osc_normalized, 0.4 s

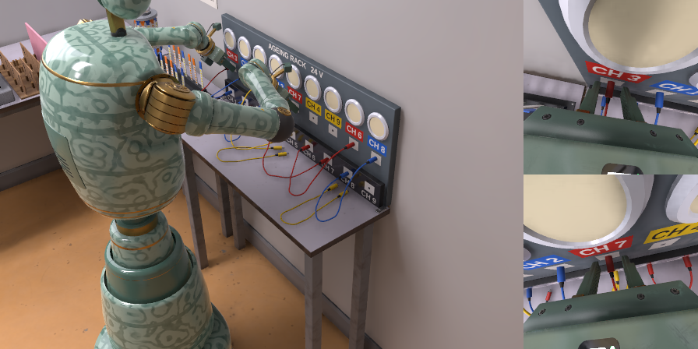R 583 -5 160, 63 -1 -77, -2 -100 0, 39. L 587 371 159, 63 0 -77, 0 -100 0, 37. Base. Camera -422 -1339 1149, 44 67 -60, 81 -58 -5

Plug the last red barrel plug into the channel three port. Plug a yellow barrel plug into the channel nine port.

[-0.180, -0.184, 0.126, 0.000, 0.001, 0.114, 0.28, -0.170, -0.041, 0.159, 0.000, 0.000, 0.000, 0.33, 0.000, 0.000, 0.000]
